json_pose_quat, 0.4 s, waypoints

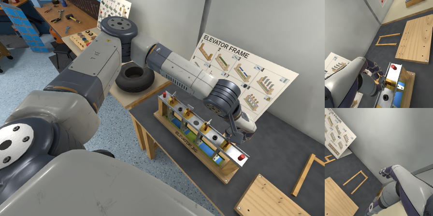R 391 -469 556, 0 0 -100, 100 0 0, 96, tips 15 -12 123, 21 106 124, 4 106 125, -13 107 122, -28 104 102. L 442 -39 238, -1 1 -100, -56 83 1, 19, tips 15 -31 125, 24 -65 126, 6 -64 126, -10 -40 66, -21 -39 60. Base. Camera 112 42 703, 51 34 -79, 56 -83 0
{"right": {"position": [0.391, -0.469, 0.556], "rotation": [0.000, -0.707, -0.707, 0.000], "gripper": 0.096, "thumb": [0.015, -0.012, 0.123], "index": [0.021, 0.106, 0.124], "middle": [0.004, 0.106, 0.125], "ring": [-0.013, 0.107, 0.122], "little": [-0.028, 0.104, 0.102]}, "left": {"position": [0.442, -0.039, 0.238], "rotation": [0.004, 0.292, -0.957, -0.005], "gripper": 0.019, "thumb": [0.015, -0.031, 0.125], "index": [0.024, -0.065, 0.126], "middle": [0.006, -0.064, 0.126], "ring": [-0.010, -0.040, 0.066], "little": [-0.021, -0.039, 0.060]}, "base": [0.000, 0.000, 0.000]}

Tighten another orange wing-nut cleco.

{"right": {"position": [0.392, -0.470, 0.556]}, "left": {"position": [0.444, -0.039, 0.227], "rotation": [0.001, 0.323, -0.946, -0.001], "gripper": 0.002, "thumb": [0.015, -0.040, 0.123], "index": [0.023, -0.057, 0.125], "middle": [0.006, -0.057, 0.124], "little": [-0.021, -0.039, 0.059]}}
